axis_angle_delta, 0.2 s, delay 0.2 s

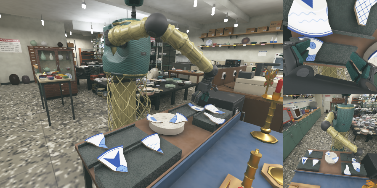R 679 144 900, -19 -4 -98, -10 -99 6, 111. Base. Camera 1130 -771 1213, -75 61 -28, 63 78 2

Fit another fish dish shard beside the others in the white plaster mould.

position: -0.3 7.3 -3.4; rotation: 0.13 0.42 0.90 5.9; gripper: 11.2
base: 0.0 0.0 0.0
